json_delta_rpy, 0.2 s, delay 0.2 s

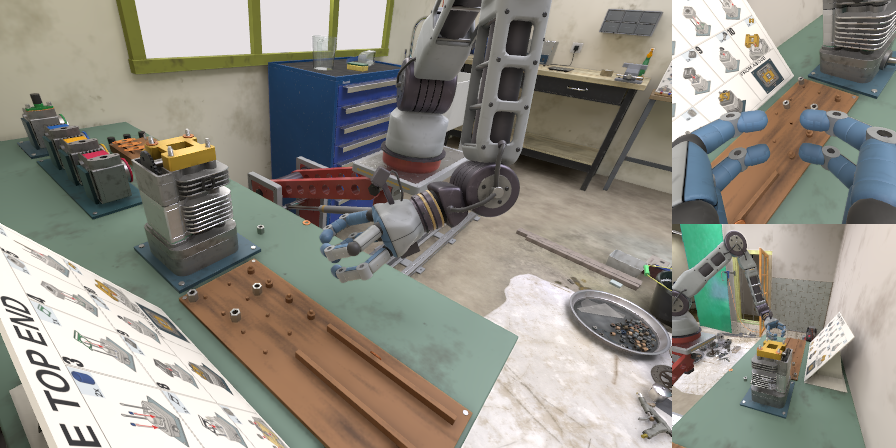R 445 -523 126, -56 -69 -45, -68 70 -22, 28, tips 19 -22 131, 18 22 131, -18 22 131, -18 -22 131. Camera 717 -840 445, -53 66 -53, 75 66 7

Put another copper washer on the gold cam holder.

{"arm": {"position": {"x": 42.5, "y": 1.5, "z": -25.3}, "rotation": {"roll": 3.1, "pitch": 3.3, "yaw": 15.2}}}
